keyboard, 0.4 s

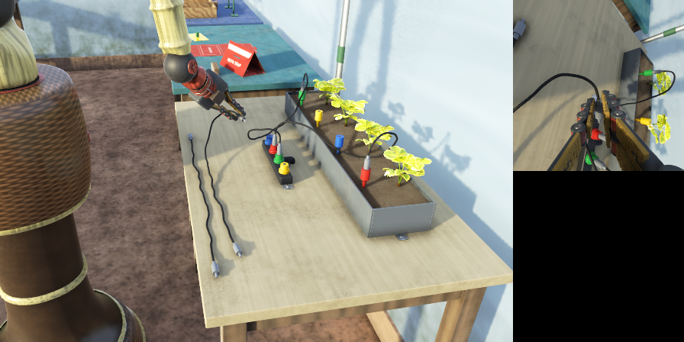R -55 538 1274, 46 68 58, 61 -71 35, 12. Base. Camera 670, 1 50 87, 100 -2 0

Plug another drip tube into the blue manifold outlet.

> d19 r1 s4 i19 e18 j6 x12
